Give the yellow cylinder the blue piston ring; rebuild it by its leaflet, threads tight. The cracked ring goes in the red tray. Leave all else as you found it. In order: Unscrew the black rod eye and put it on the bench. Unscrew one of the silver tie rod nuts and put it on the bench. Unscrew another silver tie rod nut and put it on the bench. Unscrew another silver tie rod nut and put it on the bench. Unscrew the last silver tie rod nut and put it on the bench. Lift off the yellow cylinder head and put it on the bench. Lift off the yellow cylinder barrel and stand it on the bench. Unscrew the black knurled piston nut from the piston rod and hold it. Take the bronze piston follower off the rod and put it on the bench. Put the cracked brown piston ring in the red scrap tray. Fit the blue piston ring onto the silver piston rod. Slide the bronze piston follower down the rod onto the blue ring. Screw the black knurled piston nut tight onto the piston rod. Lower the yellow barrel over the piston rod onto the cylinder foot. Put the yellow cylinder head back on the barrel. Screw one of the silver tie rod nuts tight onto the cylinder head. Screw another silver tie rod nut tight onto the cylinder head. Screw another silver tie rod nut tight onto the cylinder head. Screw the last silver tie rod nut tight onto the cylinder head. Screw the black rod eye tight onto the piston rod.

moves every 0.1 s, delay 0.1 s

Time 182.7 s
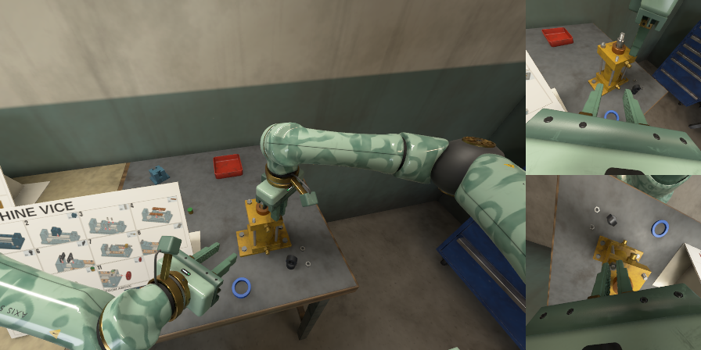C544 R511615332499600500440499420012e580559313 L481614306547550573584499446036e391552273 E487544

R500500498500444500500
R500500498500443501500
R500500498499444501500
R501500498500443500500
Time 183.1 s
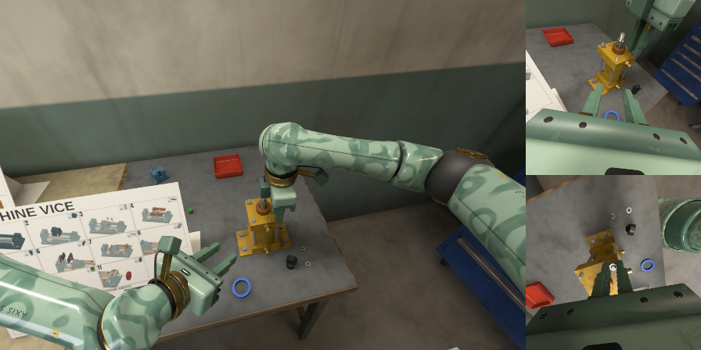C544 R511615332500600499522499402012e579563312 L481614306547550573584499446036e391552273 E487544

R501500498500444500500e497513496
R501500498500443501500
R500500499500443501500
R500500498500443500500
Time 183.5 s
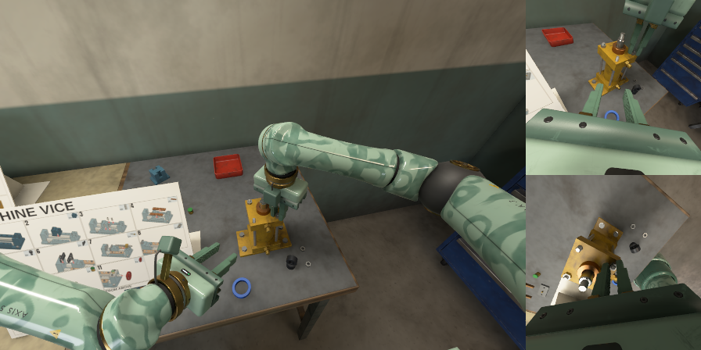C544 R511615332500600500589500454012e578568310 L481614306547550573584499446036e391552273 E487544

R500500498500443500500e496513495
R500500498499444501500
R500500498499443501500
R500500498500443501500
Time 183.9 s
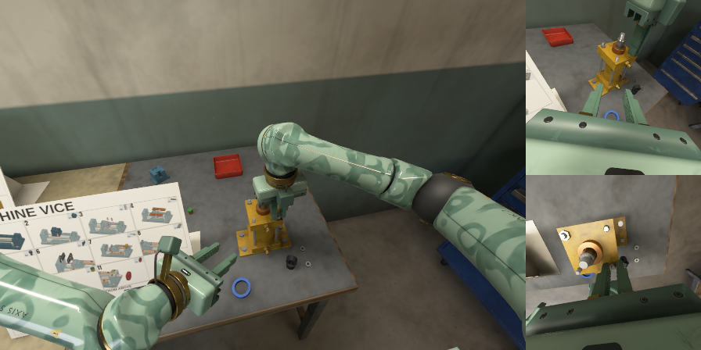C544 R511615332501600500592499538012e577573308 L481614306547550573584499446036e391552273 E487544

R500500498500444501500e495516493
R500501498500443501500
R500501498499444501500
R500501498499444501500
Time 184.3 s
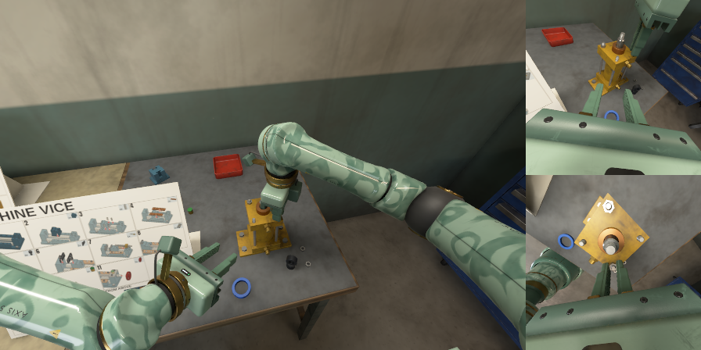C544 R511614332500600501530499596012e575579306 L481614306547550573584499446036e391552273 E487544

R500501498499457501500e494513493
R500501497499480500500
R500501497500495500500
hold
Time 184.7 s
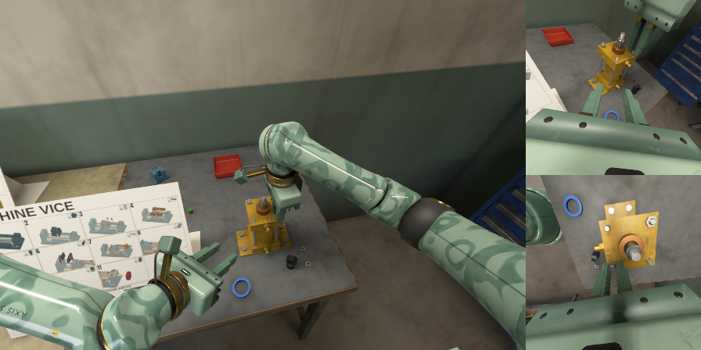C544 R511614332500600501469499595012e573583303 L481614306547550573584499446036e391552273 E487544

hold
R500501497499501500510
R500501497499501500509
R500500499
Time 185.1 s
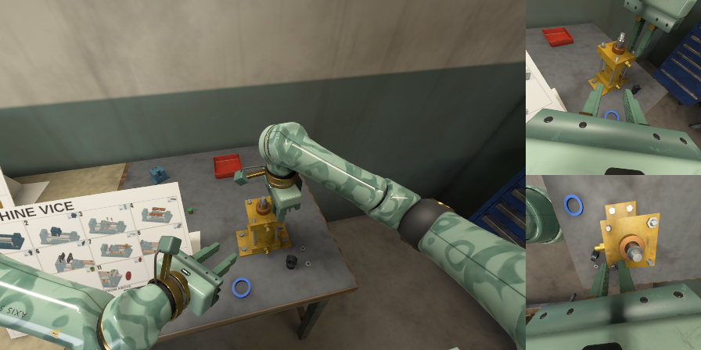C544 R511615332500600501469499595022e573584303 L481614306547550573584499446036e391552273 E487544

hold
R500499500500513500500
R500499500500536500500
R500499500500552499500
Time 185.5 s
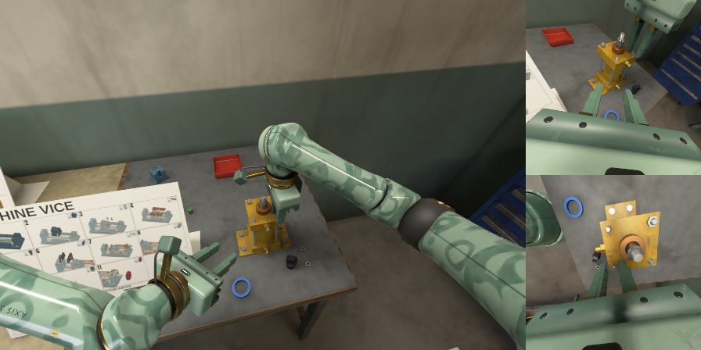C544 R511615332500600501477499597021e573583304 L481614306547550573584499446036e391552273 E487544

R500499500500557499500e505487506
R501499500500556499500
R500499499500556499500
R500500499500557500500
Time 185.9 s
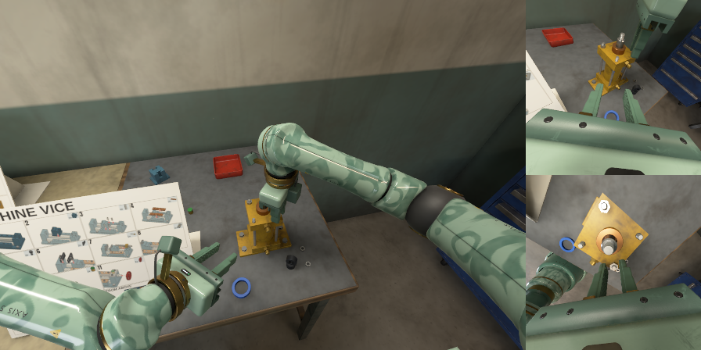C544 R511615332501600500556499583021e575577307 L481614306547550573584499446036e391552273 E487544

R500499500500557500500e504490504
R500499500500556499500
R500499500500557499500
R500499500500557499500
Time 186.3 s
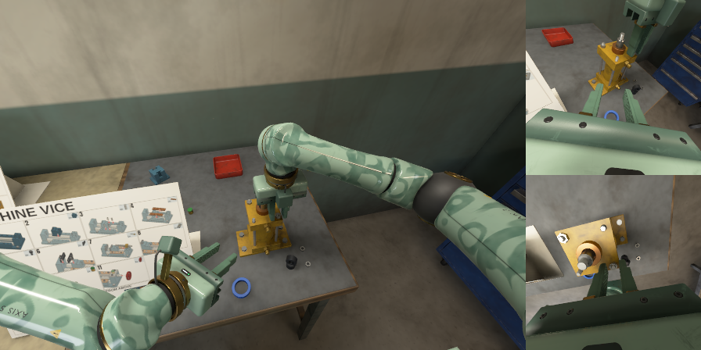C544 R511615332501600500599500511021e577572309 L481614306547550573584499446036e391552273 E487544

R500499499500556499500e503491504
R500499499500557500500
R500500500500556500500
R500499500500556499500
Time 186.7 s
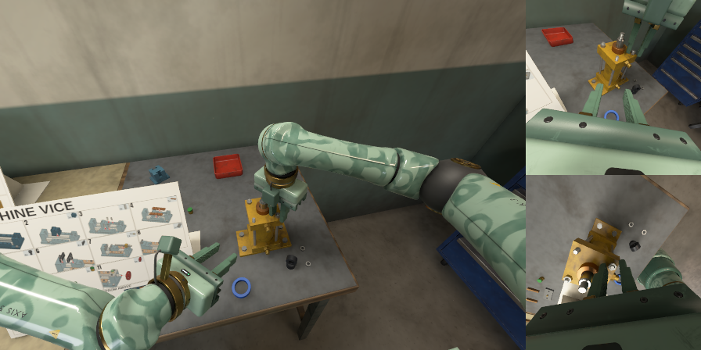C544 R511614332500600499571499430021e579566311 L481613305547550573584499446036e391552273 E487544

R500499500500556499500
R500499500500555500500e501491502
R500499500500557500500
R500499500500557500500
